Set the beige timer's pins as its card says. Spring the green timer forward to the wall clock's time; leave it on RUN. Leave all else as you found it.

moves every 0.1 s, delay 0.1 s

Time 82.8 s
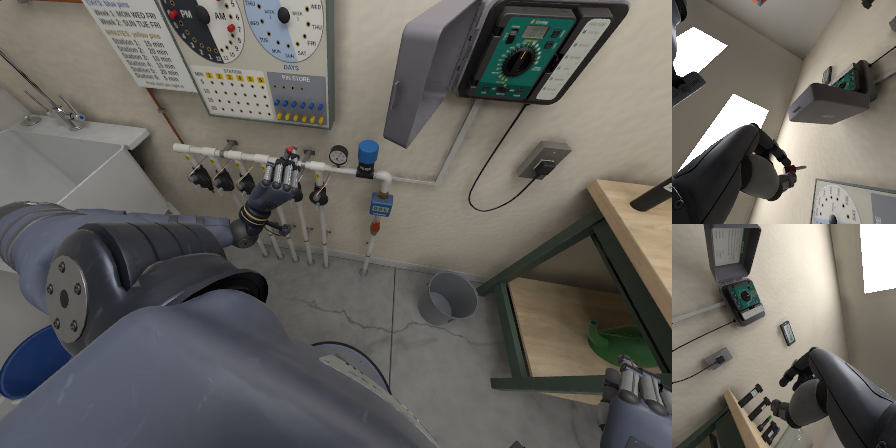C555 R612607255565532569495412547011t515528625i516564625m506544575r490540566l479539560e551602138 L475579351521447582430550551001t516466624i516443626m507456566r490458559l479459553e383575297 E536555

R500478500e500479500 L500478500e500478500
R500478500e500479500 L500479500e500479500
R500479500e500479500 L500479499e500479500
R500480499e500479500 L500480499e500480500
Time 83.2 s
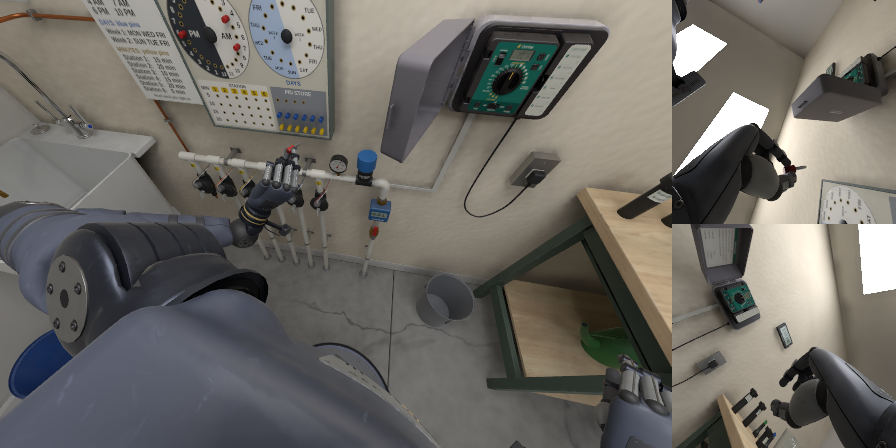C555 R612606255565532569495412546011t515528625i516564625m506544575r490540566l479539560e551602138 L475579351521446582430550551001t516466624i516443626m507456566r490458559l479459553e383575297 E536555

R500481499e500480500 L500481500t499496499i500505498m500500501e500481500
R500481500e500481500 L500480500e500481500
R500481500e501481500 L500480500e500481500
R500482500e501481500 L500482500e500482500
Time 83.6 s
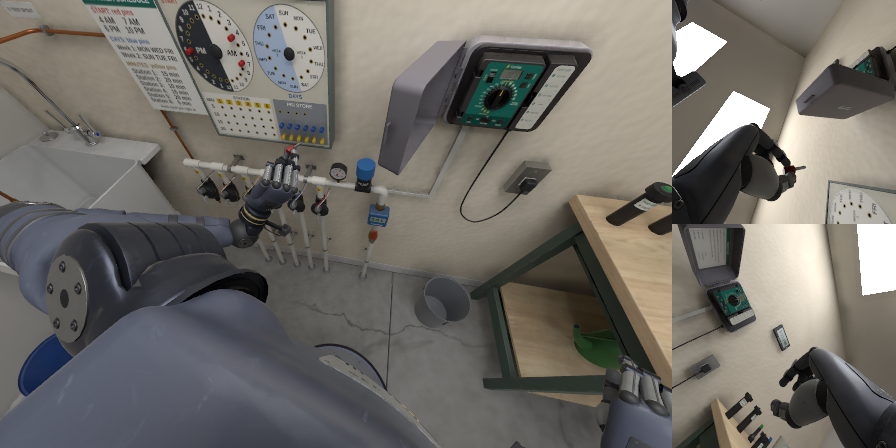C555 R612606255565532569495412546011t515528625i516564625m506544575r490540566l479539560e551601138 L475579351521446582430550551002t515467624i516444625m507456567r490458559l479459553e383574297 E536555

R500482500e500481500 L500482500e500482500
R500482500e500481501 L500482500t502495499e501482500
R500484500e501480501 L500485500e501484500
R500489500e502484500 L500489500e501488499
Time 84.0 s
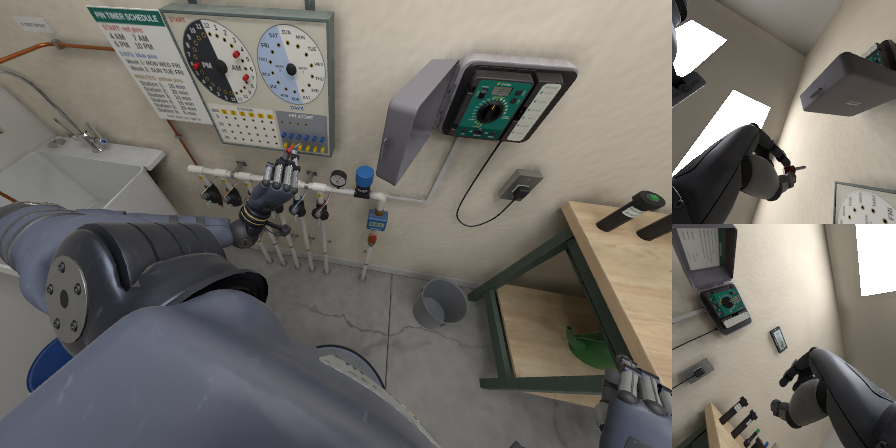C555 R612607255565532569495412547011t515528625i516564625m506544575r490540566l479539560e551601138 L475580351521446582430550551002t516467625i516444625m507456567r490458559l479459553e384575297 E536555

R500494500e501491500 L500494500e501493500
Le500498500
hold
hold
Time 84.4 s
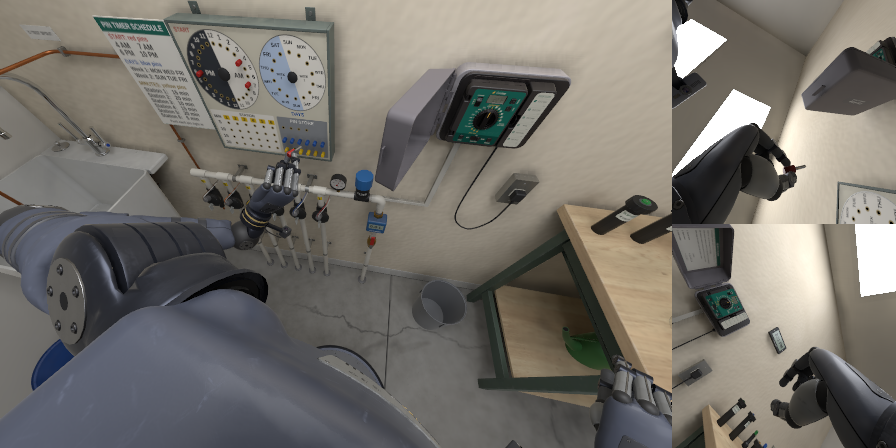C555 R612608255565532569494412546011t515528625i516564625m506544575r490540566l479539560e551601138 L475581351521446582430550551002t516467625i516444625m507456567r490458559l479459553e384575297 E536555

hold
hold
B502500503
Lt500495499 B509500513
B519500529
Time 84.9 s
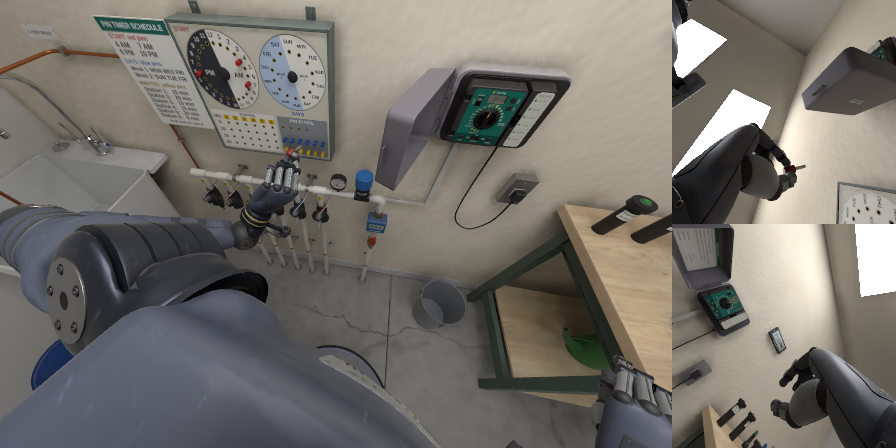C555 R612608255565532569494412546011t515528625i516564625m506544575r490540566l479539560e553601140 L475581351521446582430550551002t516467625i516444625m507456567r490458559l479459553e384575297 E536555

R502500504 L501500503 B529501545
B537502557
L501501503 B542503565
B545503568
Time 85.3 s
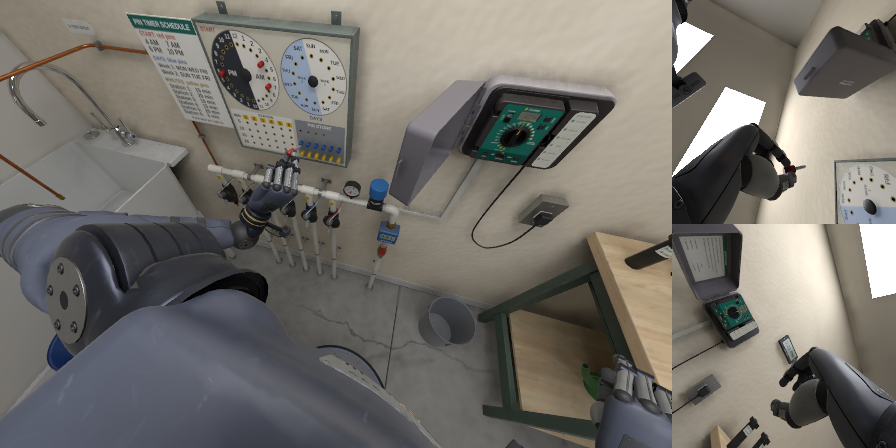C555 R612608255565532569494412546011t515528625i516564625m506544575r490540566l479539560e552601139 L474580351521446582430550551002t516467625i516444625m507456567r490458559l479459553e384575298 E536555

L498500500 B546503568
B544503565
B539502559
R499500500 B532502548
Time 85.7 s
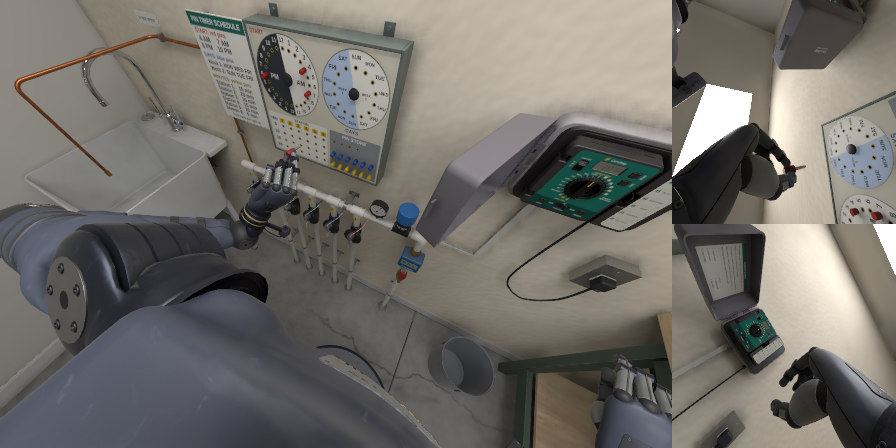C556 R612608255565532569495412547011t515528625i516564625m506544575r490540566l479539560e554601141 L474580351521447582430550551002t516467625i516444625m507456567r490458559l479459553e383575296 E536555

L499499498 B523501535
R498498497 L499499497 B513501519
hold
R499499496 L500498497
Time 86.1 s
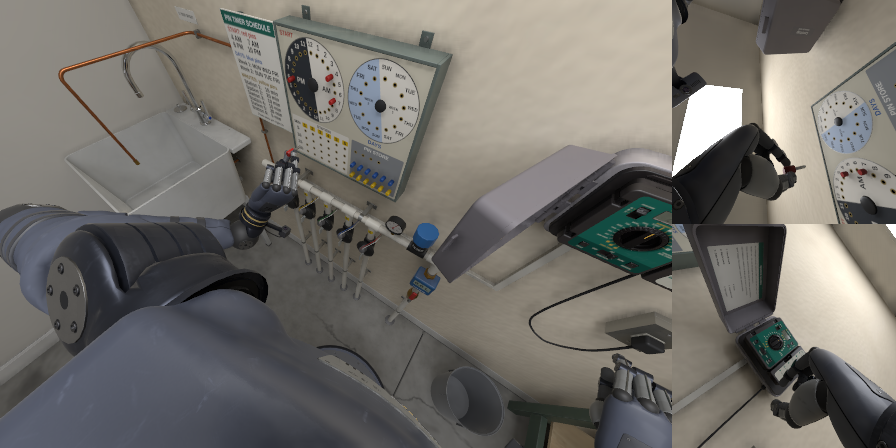C556 R612608255565532569495412547011t515528625i516564625m506544575r490540566l479539560e551601137 L474581351522447582430550551002t516467625i516444625m507456567r490458559l479459553e383575296 E536555

hold
L500500500
hold
hold
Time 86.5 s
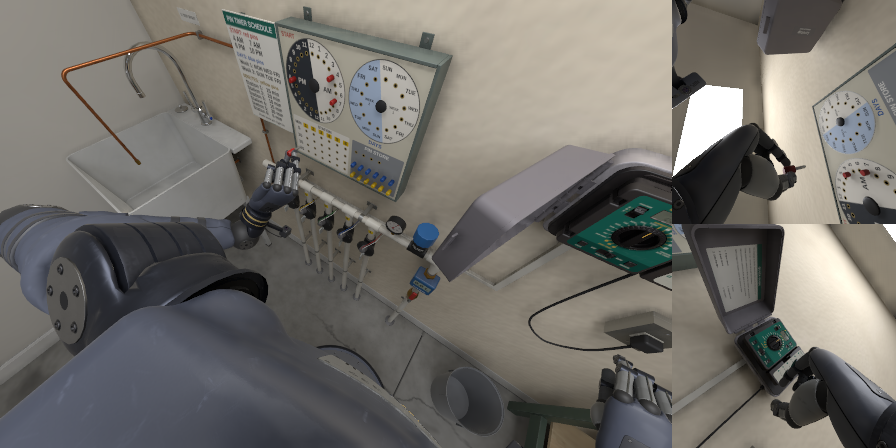C555 R612608255565532569494412546011t515528625i516564625m506544575r490540566l479539560e552601138 L475580351521446582430550551002t516467625i516444625m507456567r490458559l479459553e384575297 E536555

hold
hold
hold
hold
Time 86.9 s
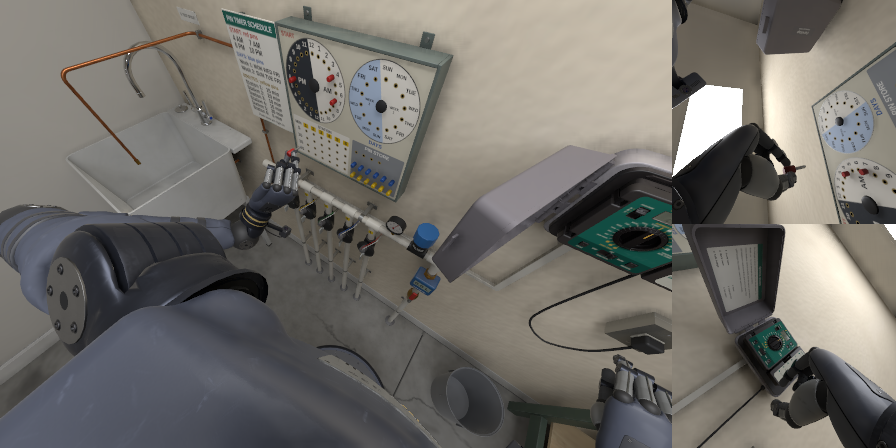C555 R612608255565532569494412546011t515528625i516564625m506544575r490540566l479539560e552601138 L475580351521446582430550551002t516467625i516444625m507456567r490458559l479459553e384575297 E536555

L499498505 B500500500
L498495510500499500500
L497490517
L496486524500499499500
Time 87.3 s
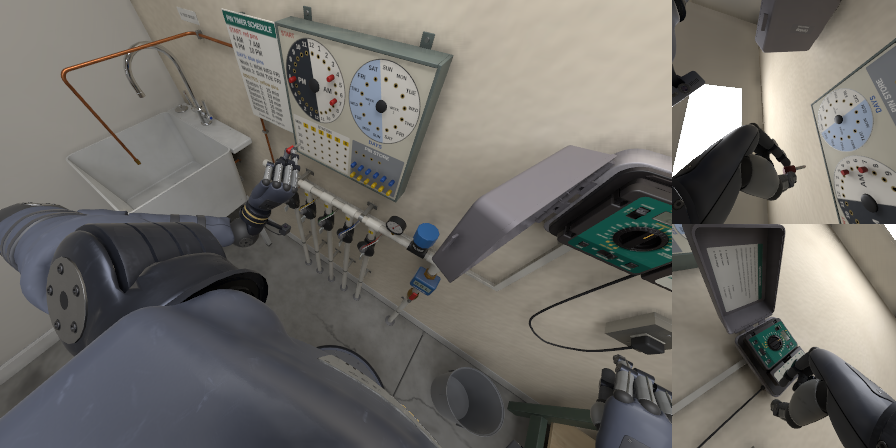C555 R612608255565532569494412546011t515528625i516564625m506544575r490540566l479539560e552601138 L474579354521446582430550551002t516467625i516444625m507456567r490458559l479459553e384574298 E536555

L494483532500499499500
L493479539e503488514
L492477541500499500500t500494498e504487515
L492477541500498499500t500493497i501506498m500500499e505488516
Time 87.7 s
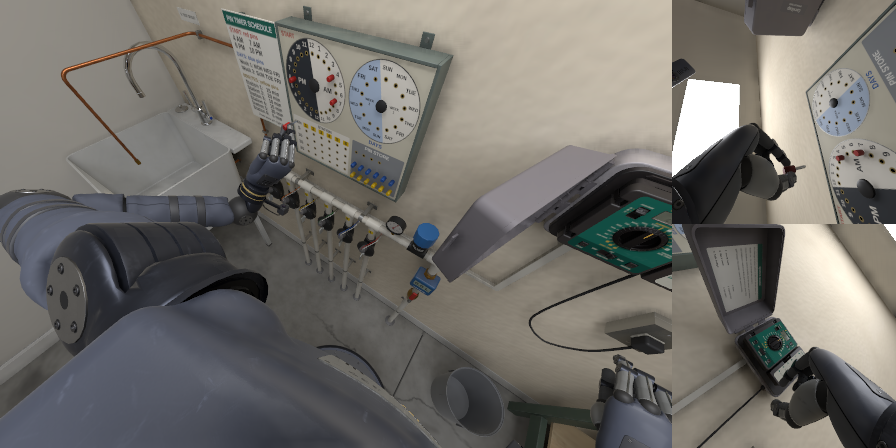C555 R612608255565532569494412546011t515528625i516564625m506544575r490540566l479539560e551601138 L472572366520446582430551550002t516467625i516444625m507456567r490458559l479459553e384570302 E536555

L492477541t500492497i501507498m500499498r500499499l500500499
L493477542t501491497i501508497r500499498l500499499
L495479542500499500500t501490497i501509497m500499498r500499498l500499498
L498482540t502489497i502510496m500500498r500499498e518464534
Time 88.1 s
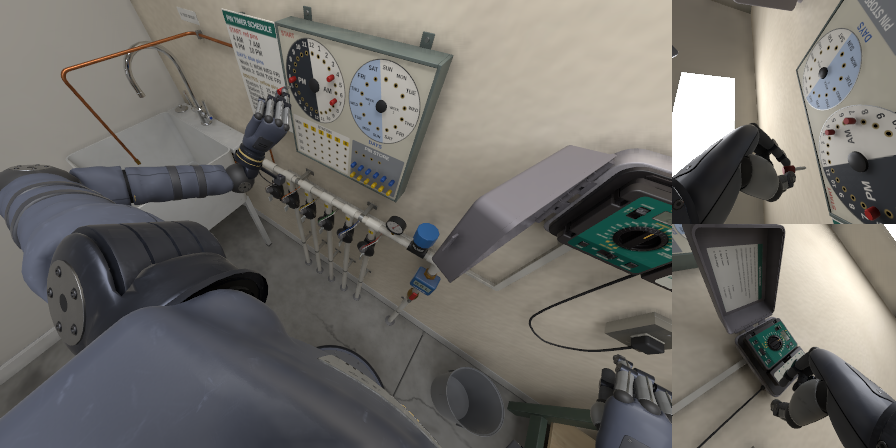C555 R612608255565532569494412546011t515528625i516564625m506544575r490540566l479539560e552601138 L468561387518446582430551549001t515466624i516444625m507455565r490458558l478459552e388563312 E536555

L501488530500499499500e529438545
L505494520500498500500e534443541
L509499514e529468528
L509499512t501490497i501509497
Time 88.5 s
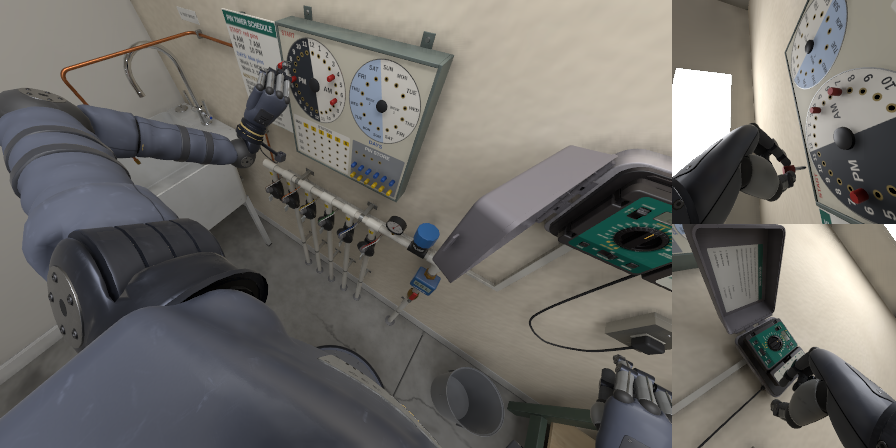C556 R612608255565532569495412547011t515528625i516564625m506544575r490540566l479539560e551601138 L468556398517445582429551549001t516465624i517444625m507455563r490457556l478458551e398545326 E536555

L507499511t501494498i501506498
L505500509t500496499i500504499m500500501r500501501l501500501
Lm500500502r500501502
Lt501496499l501501502
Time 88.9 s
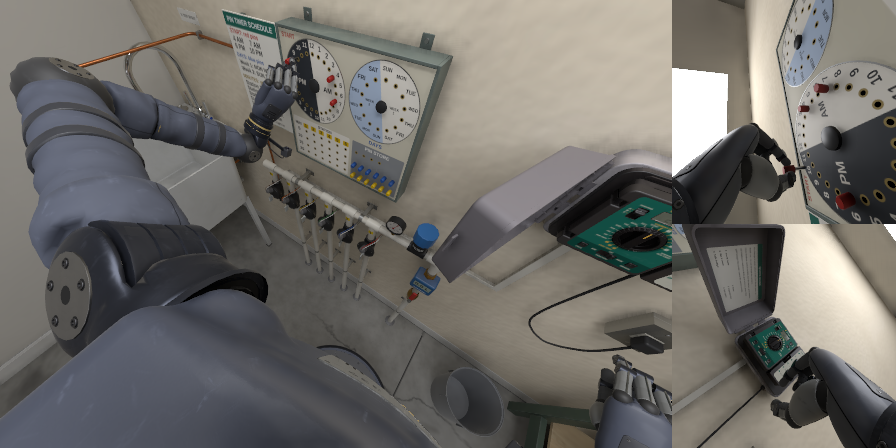C555 R612608255565532569494412546011t515528625i516564625m506544575r490540566l479539560e552601138 L472556404517445582429551548002t515466624i516443625m507455564r490458557l478459552e405540332 E536555

Lm499500502
L500500499
L501500500
L503500502
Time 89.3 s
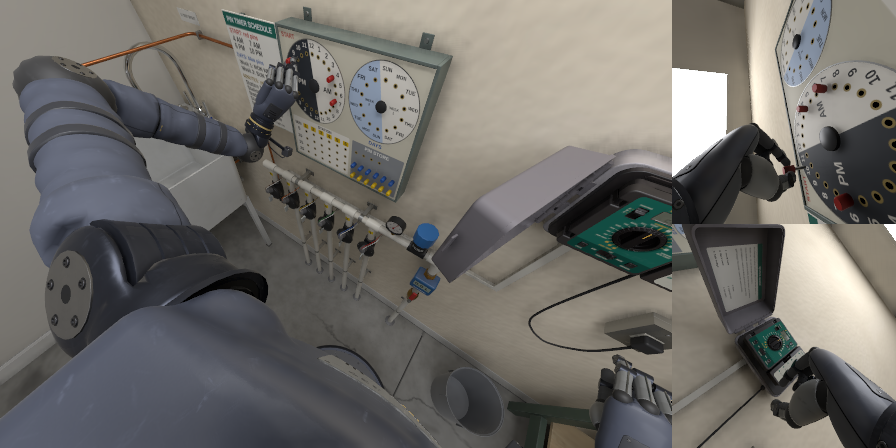C555 R612608255565532569494412546011t515528625i516564625m506544575r490540566l479539560e552601138 L472556404516445582429551548002t516466624i516443625m506455566r490458558l479459553e405540332 E536555

L504499504
L504499504
L503499503
L503500504
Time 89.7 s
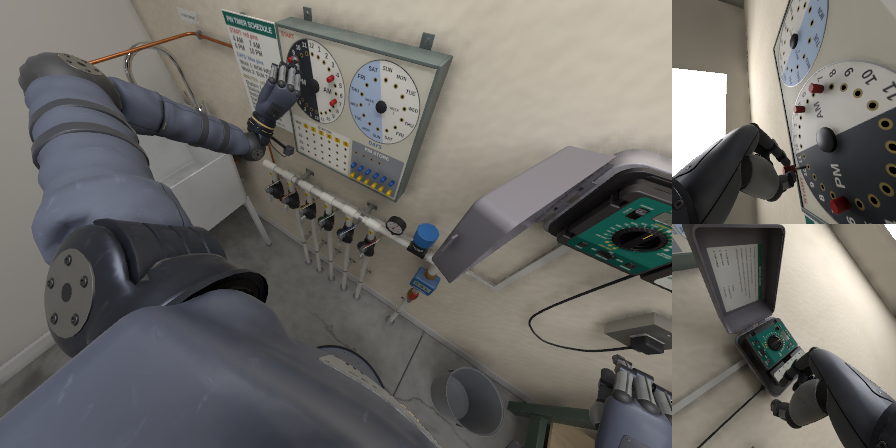C555 R612608255565532569494412546011t515528625i516564625m506544575r490540566l479539560e551601138 L473556405517445582429551548002t516466624i516443625m506455566r490458558l479459553e407540334 E536555

L504500505
L505500506
L505501507
L505501507
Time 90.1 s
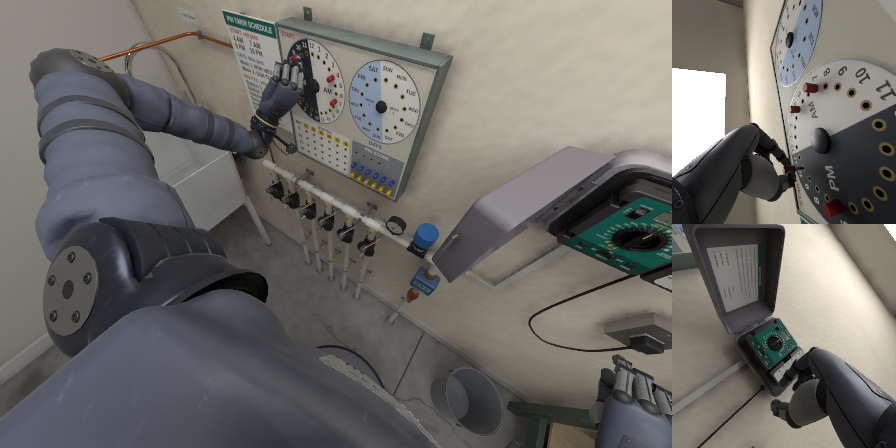C555 R612608255565532569494412546011t515528625i516564625m506544575r490540566l479539560e552601138 L475556407517445582429551548002t516466624i516443625m506455566r490458558l479459553e411539336 E536555

L504500506
L504500505
L503500504t500497499i500503499r500500501
L503500503t500499500i500501500r500500501
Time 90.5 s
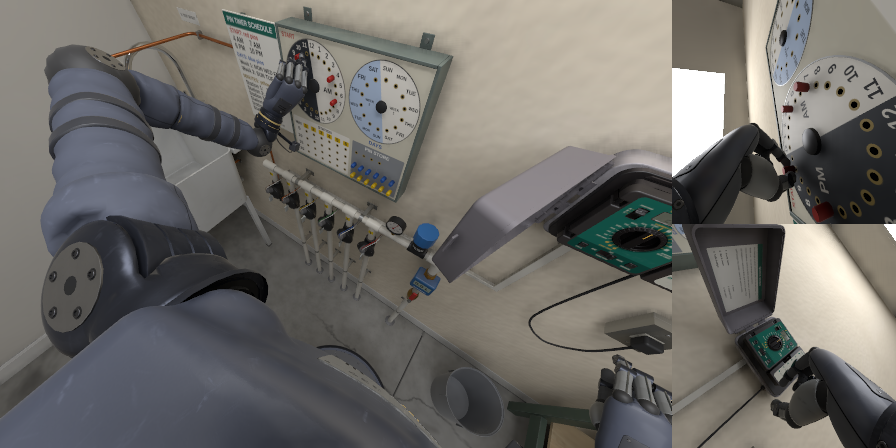C555 R612608255565532569494412546011t515528625i516564625m506544575r490540566l479539560e552601138 L476556410516445582429551548002t516466624i516443625m506455566r490458558l479459553e413539338 E536555

Lt500501500i500499500r500500499
Lt501502500i500497500r500500499
L500500500t500503500i499496500
Lt500504500i499493500m500500501r500500501
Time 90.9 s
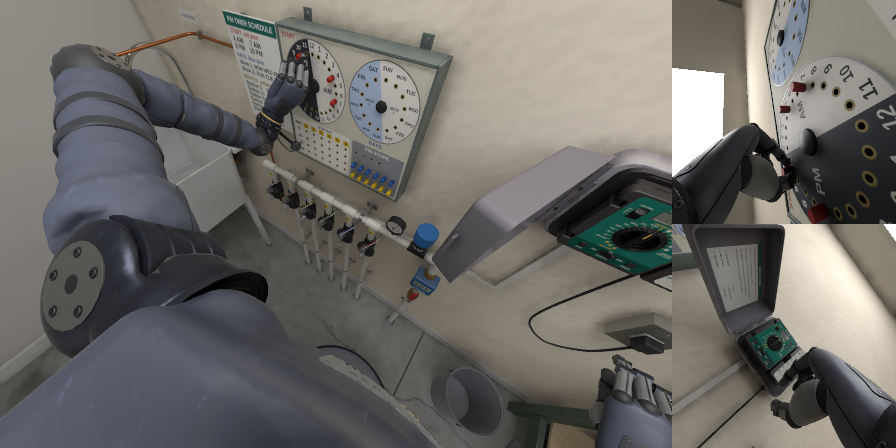C555 R612608255565532569494412546011t515528625i516564625m506544575r490540566l479539560e552601138 L477556411517445582429551548005t516468624i516442625m506455566r490458559l479460553e414539338 E536555

Li499493500m500500502r500502503l500501502
Lt500501500i500496500m500500502r500501505
Lm500500502r500501505
Lm500500502r500500504l500500502
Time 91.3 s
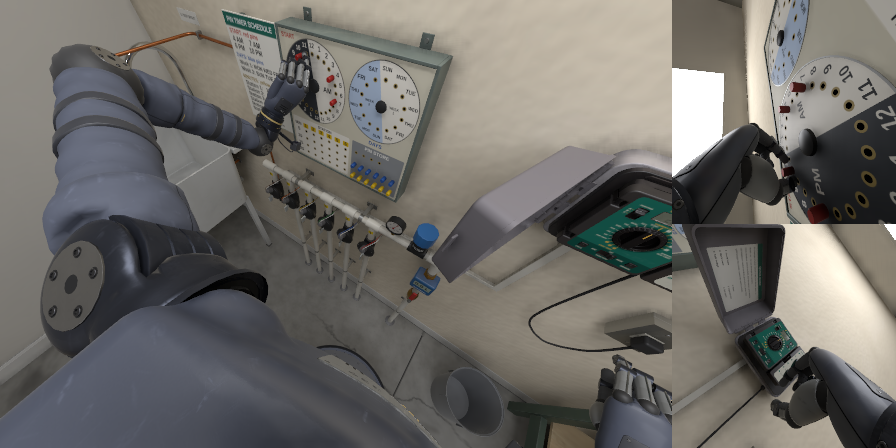C555 R612608255565532569494412546011t515528625i516564625m506544575r490540566l479539560e552601138 L477556411517446582429551548011t515471624i516436625m506455568r490459563l479460555e414539338 E536555

L498499497i499498500m500500502
L492499489m500500502l500500502
L486502480499502499500i499500500m500500502l500500502
L482507473494505495500i500501500m500500502
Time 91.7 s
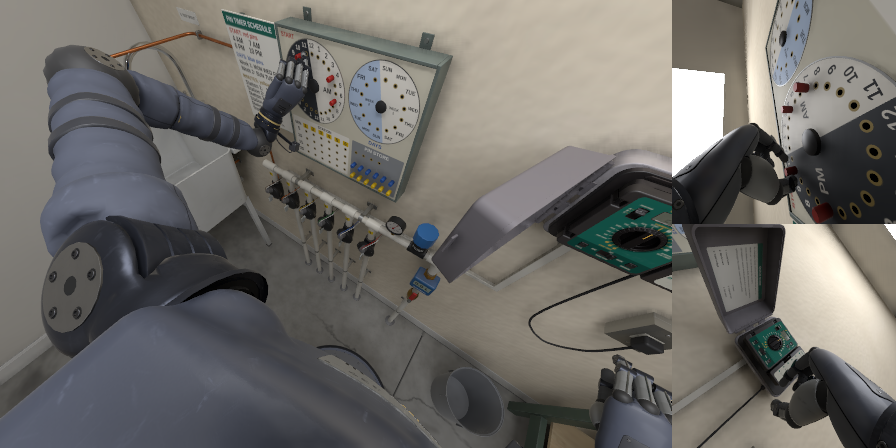C556 R612608255565532569495412547011t515528625i516564625m506544575r490540566l479539560e551601138 L475556407517446582429551548011t515471624i515434625m506455571r490459566l478461557e408540334 E536555

L482513467489508492500m500500502l500500502e468515475
L484523463488510491500
L487531461488510491500m500500501l501500501e478521477
L488535461488510492500m500501501e487515485
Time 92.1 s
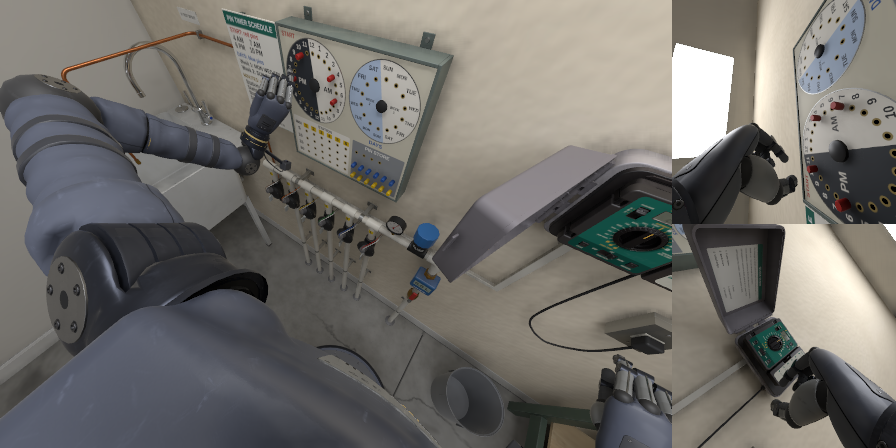C555 R612608255565532569494412546011t515528625i516564625m506544575r490540566l479539560e552601138 L469562395520455587440564547011t515471624i515435625m506456573r490459566l478461559e398545326 E536555

L490536462488510492500e489516489
L492538463487510491500e486526481
L496539465487510491500m500500501e482541471
L506540471488510491500e484556463
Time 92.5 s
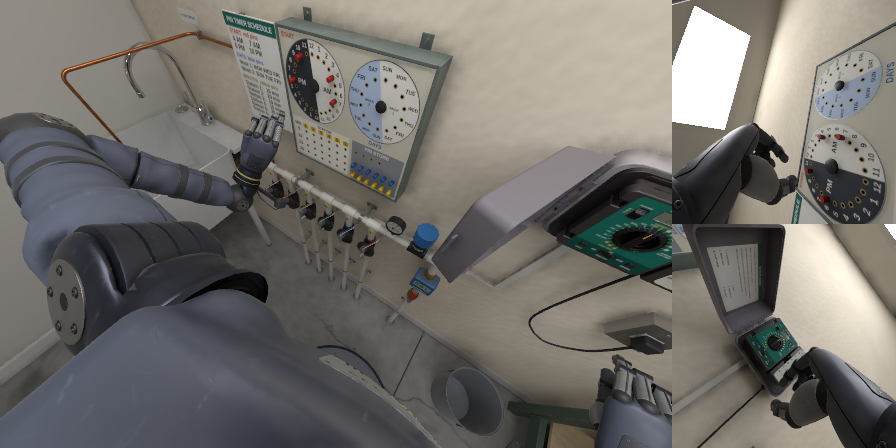C556 R612608255565532569495412547011t515528625i516564625m506544575r490540566l479539560e551601138 L464581376530471591458582540010t515471624i515435625m506457574r490459566l479461560e389559315 E536555

L520539480488510492500
L533537491487510492500
L541533500487510492500
L545529506487510492500
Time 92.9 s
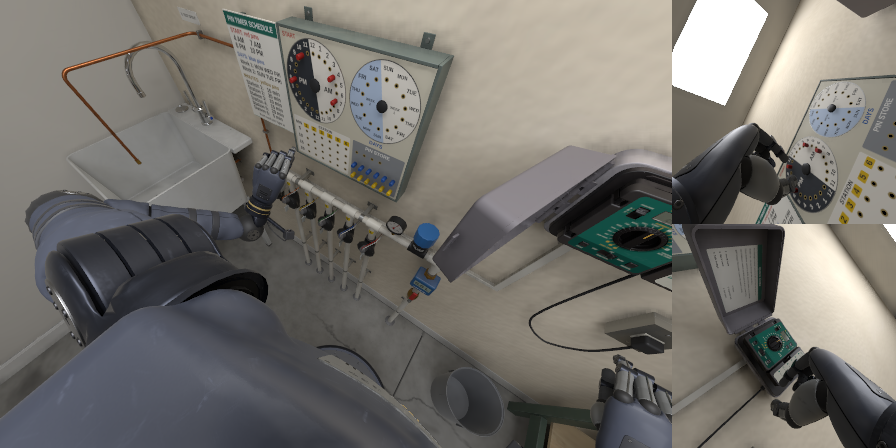C555 R612608255565532569494412546011t515528625i516564625m506544575r490540566l479539560e552601138 L475598369540483590475593528010t515471624i515435625m506457574r490459566l479461560e392587304 E536555

L545528508487510492500
L545527510487510492500
L543524512487510492500
L537520515487510493500
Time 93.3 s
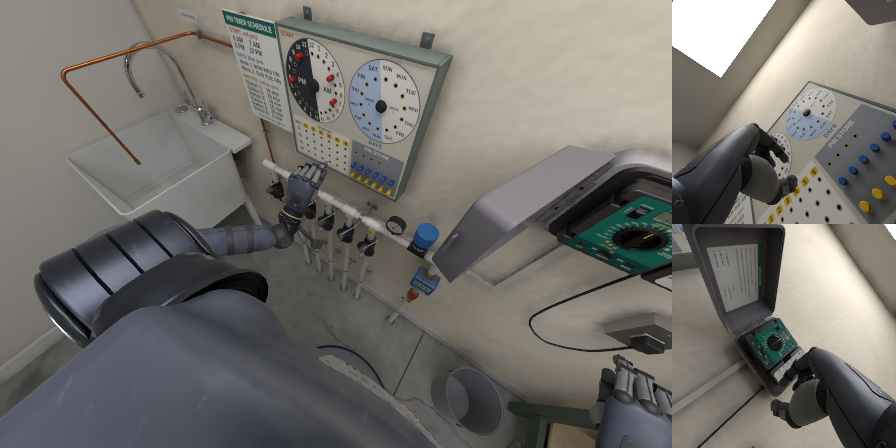C555 R612608255565532569494412547011t515528625i516564625m506544575r490540566l479539560e552601138 L496610372552493585492599513010t515471624i515435625m506457574r490459566l479461560e406605303 E536555

L530515517489508494500
L520508515493504496500
L510503511
L503501506
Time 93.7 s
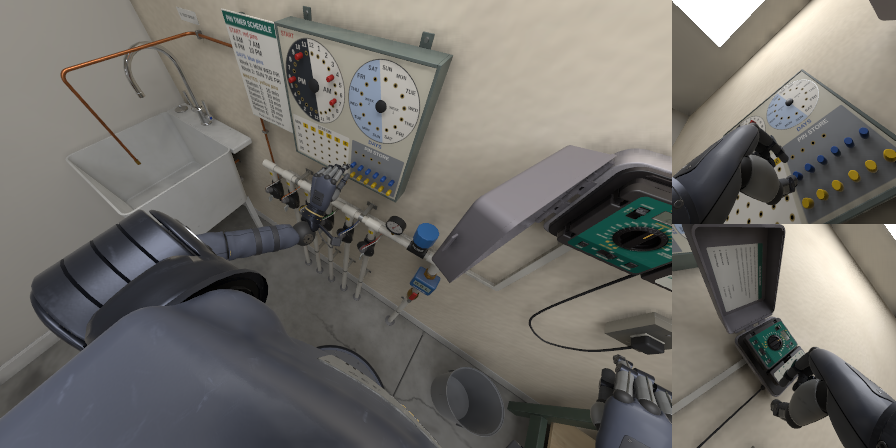C556 R612608255565532569495412547011t515528625i516564625m506544575r490540566l479539560e551601138 L507615378559499581501600501010t515471624i515435625m506457574r490459566l479461560e414610306 E536555

L500500502500500501500e500497504
hold
hold
L499501502
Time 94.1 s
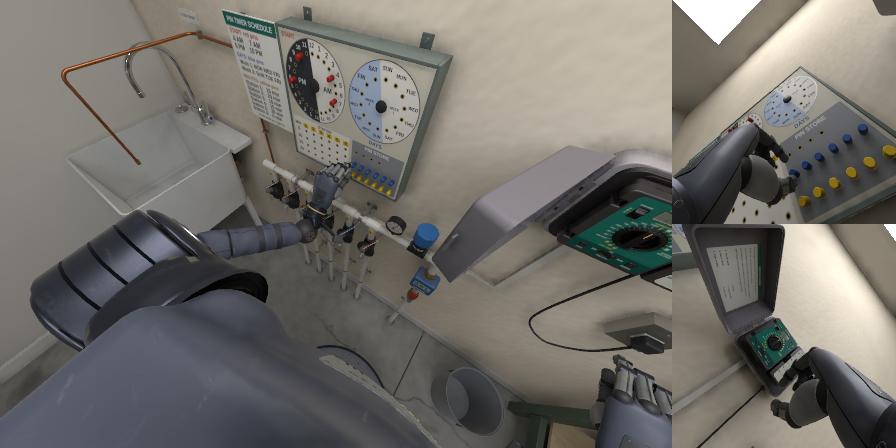C555 R612608255565532569494412546011t515528625i516564625m506544575r490540566l479539560e552601138 L508616379559500580500600500010t515471624i515435625m506457574r490459566l479461560e415610307 E536555

L499501505
L501500507
L505500508
L506500508
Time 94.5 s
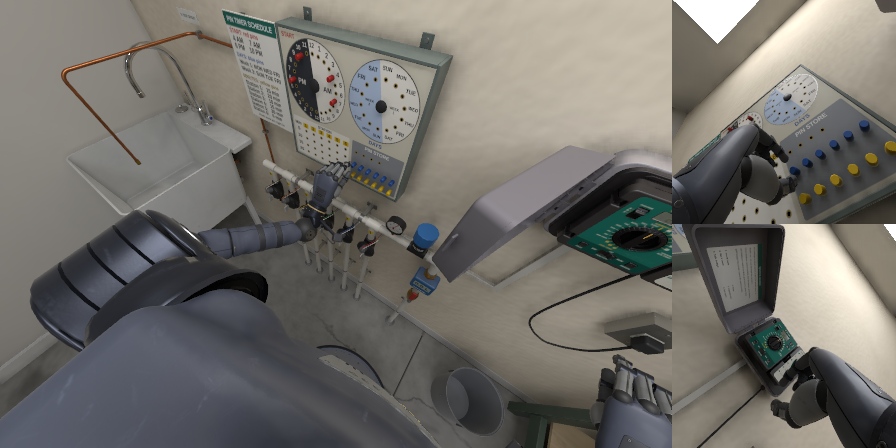C555 R612608255565532569494412546011t515528625i516564625m506544575r490540566l479539560e552601138 L508616381559500580500600500010t515471624i515435625m506457574r490459566l479461560e416610308 E536555

L506500507t499496500i500504500
L504499505t499495500
L502500503i501505500
Lt500496500i500505500
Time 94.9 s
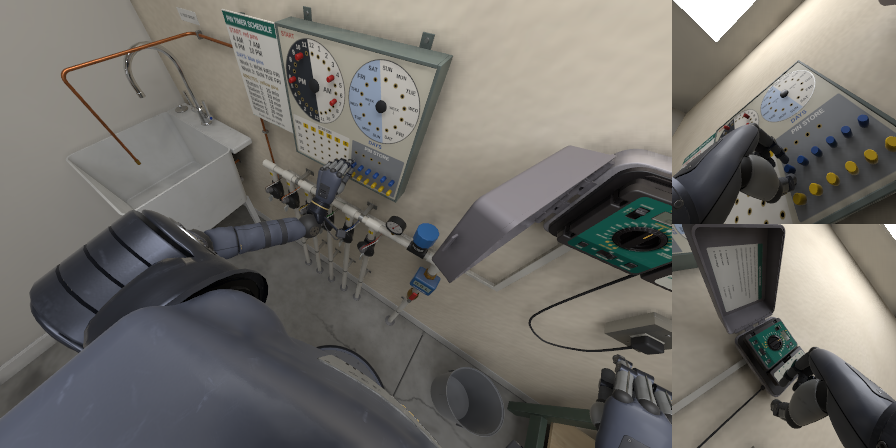C555 R612608255565532569494412546011t515528625i516564625m506544575r490540566l479539560e551601138 L511616384559500580500600500005t515467624i515439625m506457574r490459566l479461560e419611309 E536555

Lt500496500i500505500
Lt500498500i500501500
Lt501496498i501504498m500500499
L499500500t501492497i501508497m500500497r500500498l500500498
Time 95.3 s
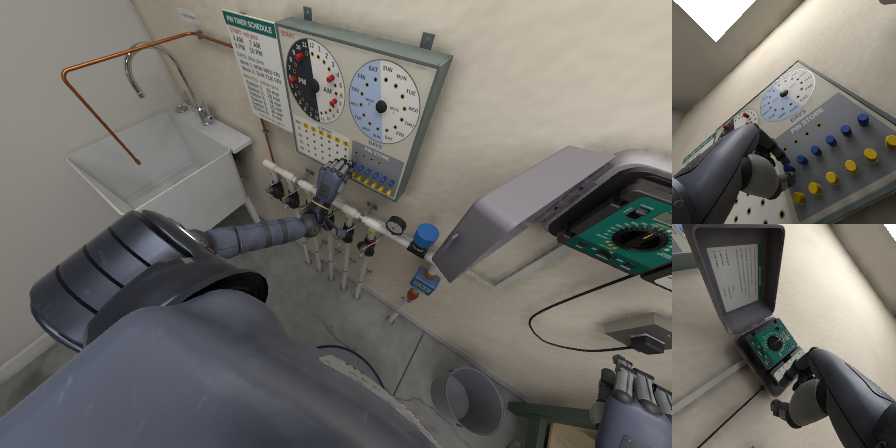C555 R612608255565532569494412546011t515528625i516564625m506544575r490540566l479539560e552601138 L511616384559500580500600500002t515466625i516441626m506456575r490459566l479461560e419611309 E536555

L497500496t501489496i502511496r500500497
L494500492m500500497l501500497
L490500487m500500497r500500497
L488498483m500500497r500500497l501500498
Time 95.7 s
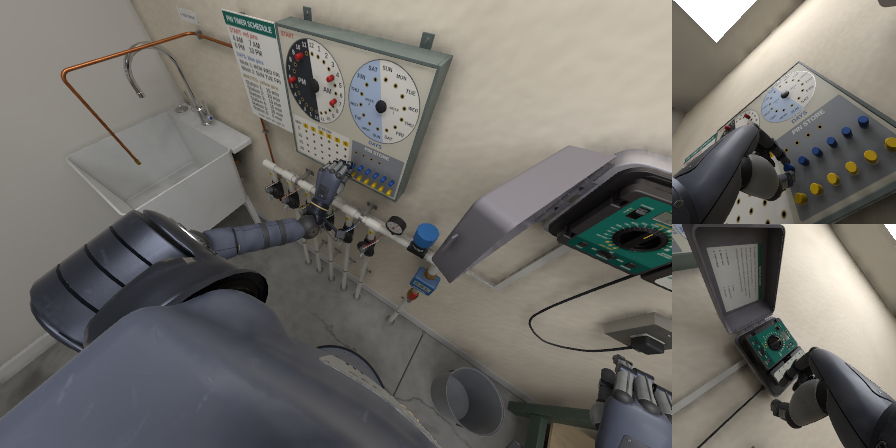C555 R612608255565532569495412546011t515528625i516564625m506544575r490540566l479539560e551601138 L509616382559500580500600500000t515465624i516442625m506456571r490460563l479460557e416610308 E536555

L488491480m500500497r500500497l500500498
L492482480
L500469483m500500497r500500497l500500498e484488500
L508459488e489488504
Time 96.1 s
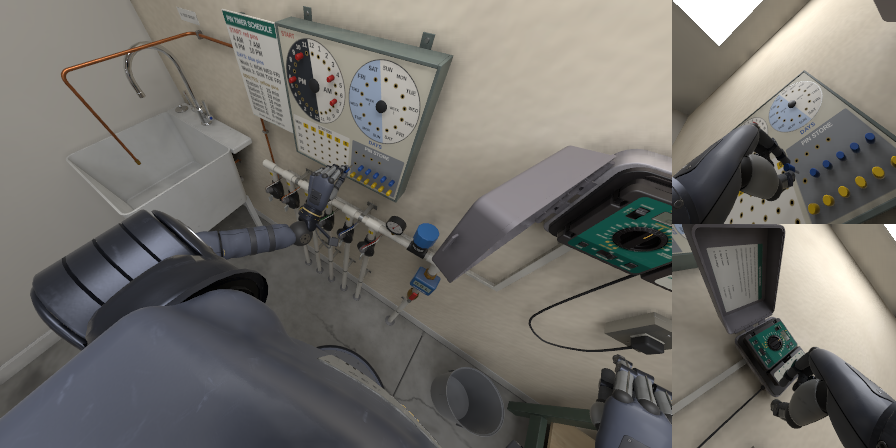C555 R612608255565532569494412546011t515528625i516564625m506544575r490540566l479539560e552601138 L505612374559500580500600500000t515464624i516442625m507456568r491460560l479460555e410608305 E536555

L512455490m500500497l500499498
L513454491m500500497r499499498l500499498
L512454491
L512453491
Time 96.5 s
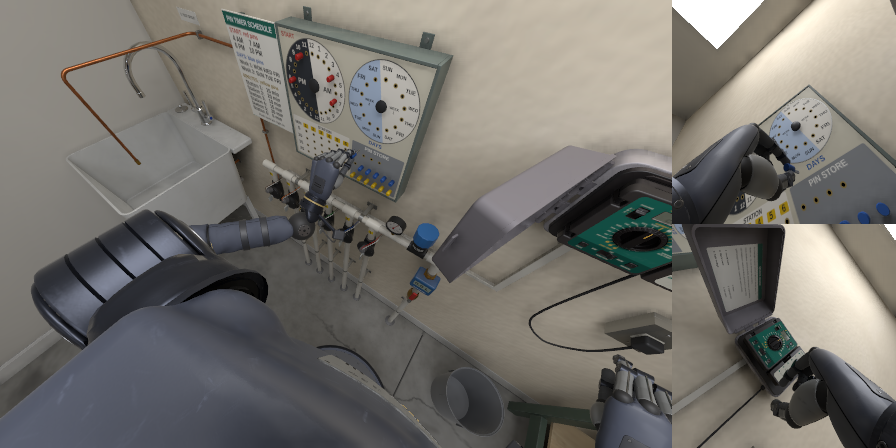C555 R612608255565532569495412546011t515528625i516564625m506544575r490540566l479539560e551601138 L509593370559500581500600500000t515464624i516442625m507456564r490459557l479460552e406604306 E536555

L512453491m500499499r500498499l500499499e504499508
L512454490e507500510
L512455491e510502510
L512456492e514503512
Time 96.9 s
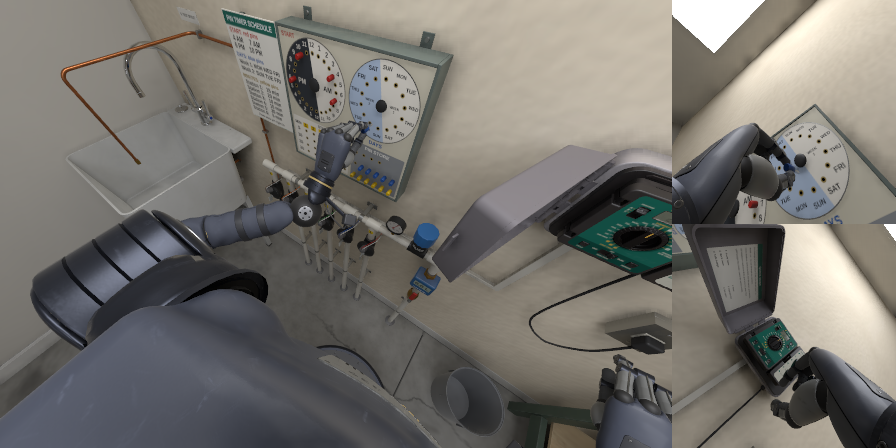C555 R612608255565532569494412546011t515528625i516564625m506544575r490540566l479539560e551601138 L515572366559500581500600500001t515464624i516442625m507455563r490458556l478459551e408603309 E536555

L514464498
L515473504
L512485508
L508494508
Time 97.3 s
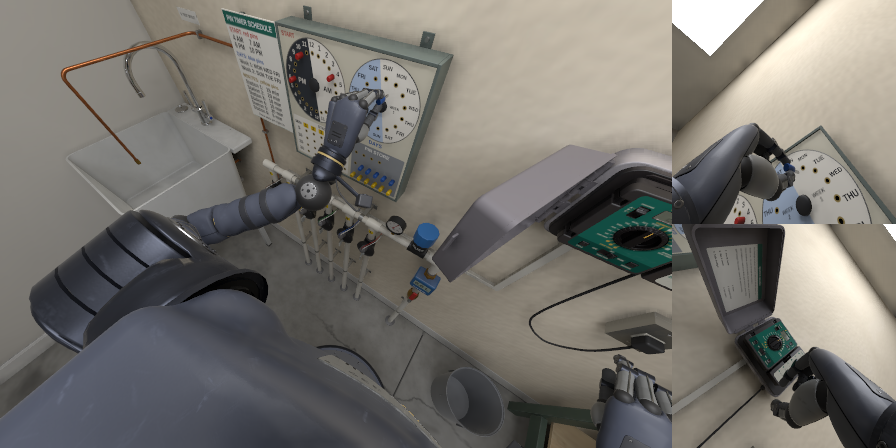C555 R612608255565532569494412546011t515528625i516564625m506544575r490540566l479539560e551601138 L521556365559500581500600500001t515464624i516442625m507455563r490457556l478458551e416605315 E536555

L504499505
hold
hold
hold
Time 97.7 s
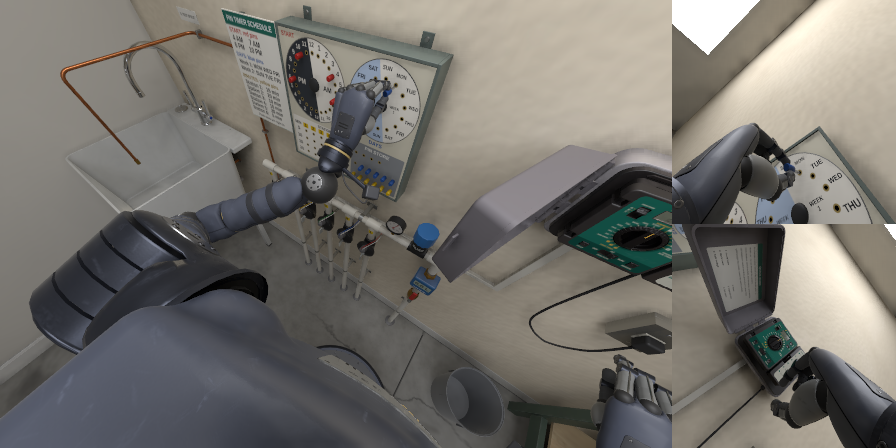C555 R612608255565532569494412546011t515528625i516564625m506544575r490540566l479539560e551601138 L523555367559500580500600500001t515464624i516442625m507455563r490457556l478458551e419605317 E536555

L500499502
L501499503
L503499505
L505500506
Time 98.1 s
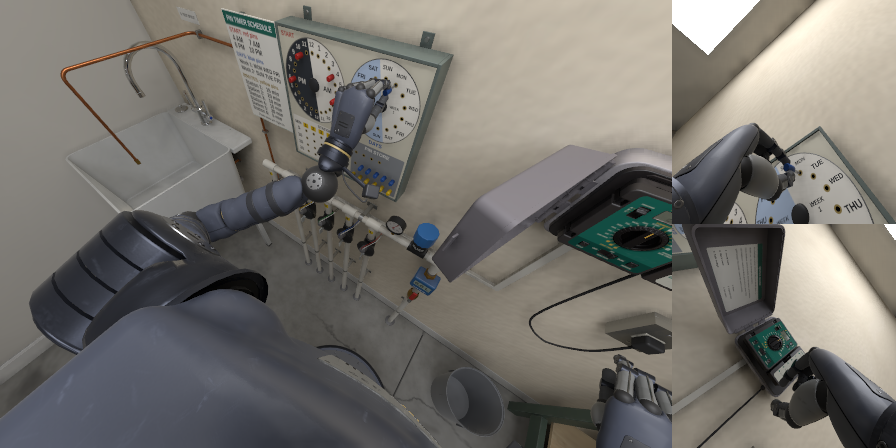C555 R612608255565532569494412546011t515528625i516564625m506544575r490540566l479539560e551601138 L523555368559500580500600500001t515464624i516442625m507455563r490457556l478458551e419605317 E536555

L507500509
L509500511
L507500509
L504500506t501493498i501508497
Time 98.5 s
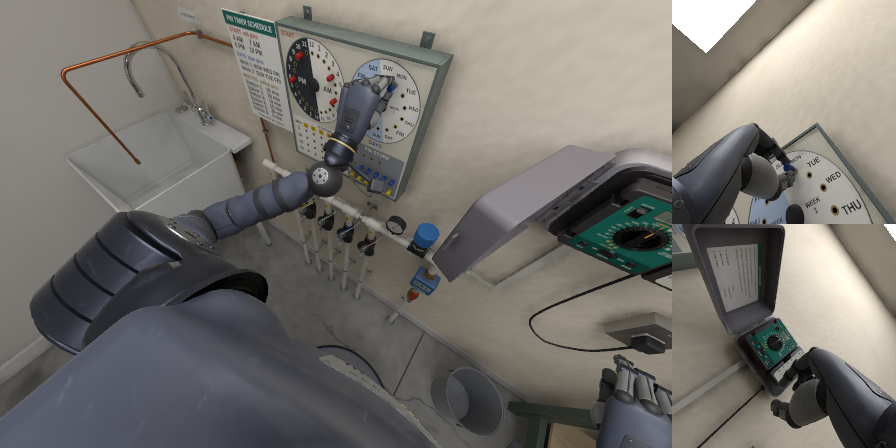C555 R612608255565532569494412546011t515528625i516564625m506544575r490540566l479539560e551601138 L527555372559500581500600500001t515464624i516442625m507455563r490457556l478458551e423606319 E536555

L502500503t500498499i500503499
L501500501t500501500i500499500
Lt500501500i500497500
Lt500502500i500496500
